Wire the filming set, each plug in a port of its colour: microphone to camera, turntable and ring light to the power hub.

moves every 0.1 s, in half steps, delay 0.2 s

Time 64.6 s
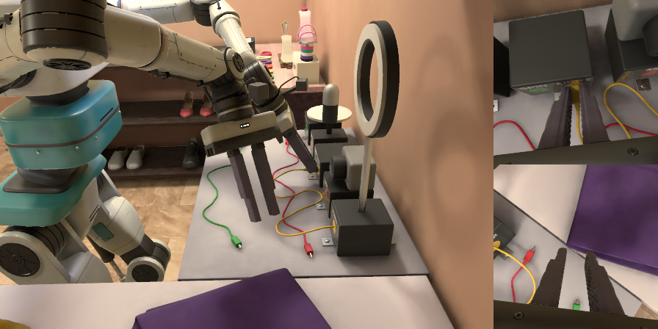C527 R504599396523587456412500453026e450511368 L537616470550586499498500400012e475526533

hold
hold
hold
L499496499
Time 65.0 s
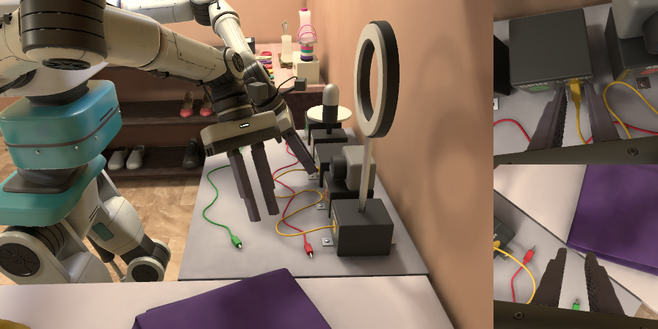C527 R504599396523587456412500453026e450511368 L536616470550586499498500400026e475526534

L494492500500496500500
L487486504500490500500
L478480509499482501500
L477478522501470501500
L479482542501458501500
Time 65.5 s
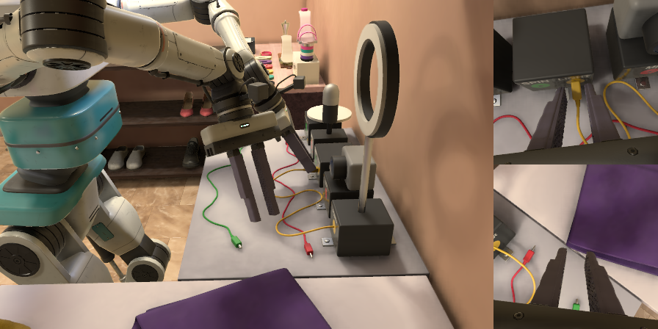C527 R504599396523587456412500453026e450511368 L534615470550586501501500400026e475525534

L482490560500448500500
L489498579500440500500
R503502503500502500500 L493502589500436500500
R508506503500504500500 L494502593500436500500
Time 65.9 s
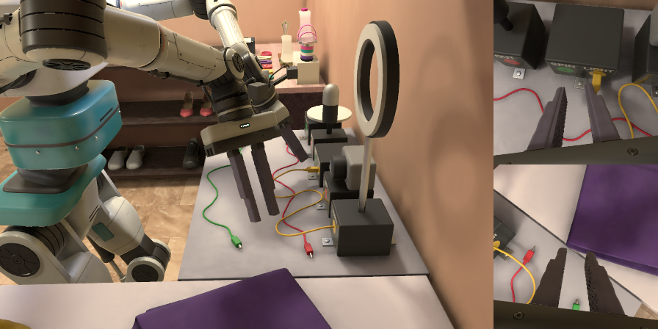C527 R504599396523587456412500453026e450511368 L530611479548587515531500405026e475522534

R515510508500508500500 L495502592501436501500
R526516514500512500500 L495504592501434501500e500506511
R536524518500516500500 L495504592500434500500
R543528520500522500500 L497502593500436500500
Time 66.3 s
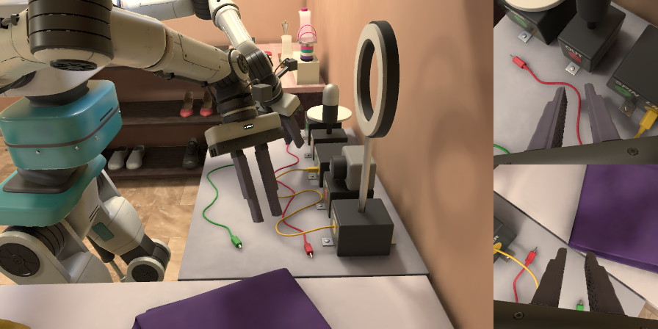C527 R506600397522587455410500456026e452512370 L528611499535587536572500431026e475523537

R547528521500524500500 L497502588501440501500
R549530523501522499500 L499502578501446501500
R545528521500520497500 L498502562500458500500
R539524518499518499500 L497502541501472499500
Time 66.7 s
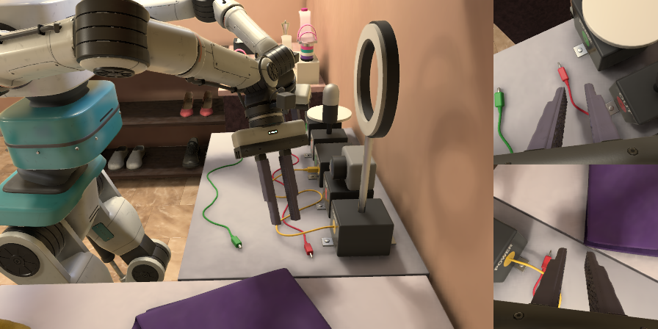C527 R515606401514587452404499471026e460518382 L527612519513587548596500473026e475526541

R531518515500514500500 L499500523501486499500
R521512508501510499500
R511506503 L501498501500500500500
R504502502
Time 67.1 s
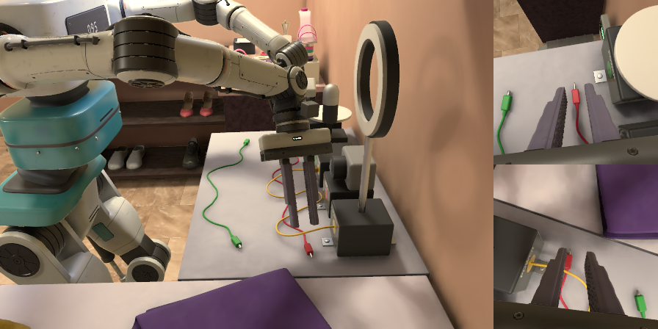C527 R523611405508587451401499483026e465525394 L527612529502587550600500496026e474528544

hold
hold
R502506490499500499497 L500508500
R503512483 L499518499
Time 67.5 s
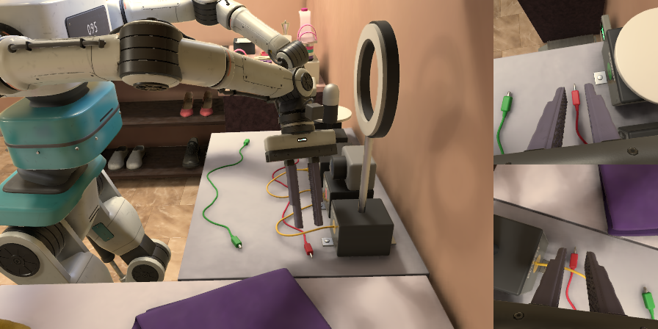C527 R525612406507587451401500486026e466526395 L527612529502587550600500497026e474528544

R504526480 L496530498
R503538483 L494536500
R502544493 L497536500500502500500
R500542503 L499532499
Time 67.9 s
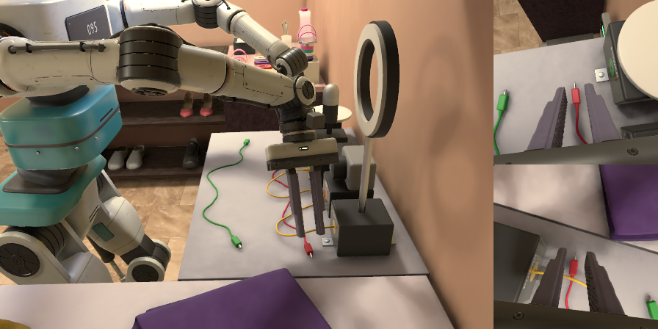C527 R525615403507586450401500486026e465528394 L527616529502587550600500497026e475530543

R500530511500500500500 L497526500
R498518518 L500520500
R498508518 L500514500
R497504514 L500508500
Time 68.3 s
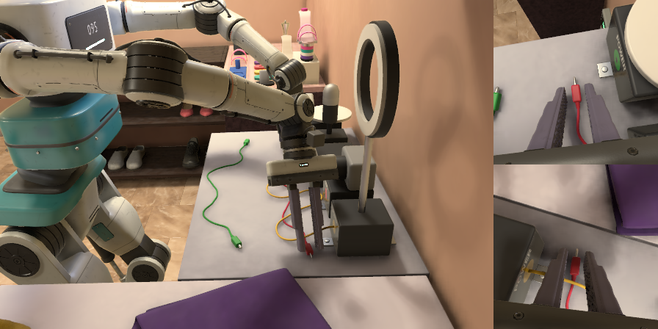C527 R525624404507586450401500487024e466533396 L526623529502587550600500496026e475534543

L500504500
R498502504
hold
R501500501500500500477 L500500500500500500474
